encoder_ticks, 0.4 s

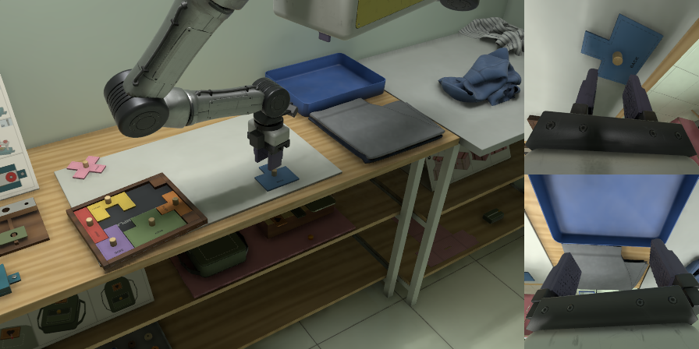R joints -5 51 -11 116 48 -93 26, 351 -401 212, 0 0 -100, 0 -100 0, 94. L joints 31 28 -106 113 24 -80 9, 167 68 67, 0 0 -100, -100 3 0, 36. Torso joints 550. Base. Camera -581 831 826, 57 -56 -60, -70 -71 1
1986,2633,1925,3364,2598,989,2348,94,2402,2361,848,3334,2318,1142,2147,36,550,0,0,2048

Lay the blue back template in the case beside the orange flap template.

1985,2634,1926,3364,2599,989,2347,94,2377,2329,859,3297,2305,1142,2184,36,549,0,0,2048
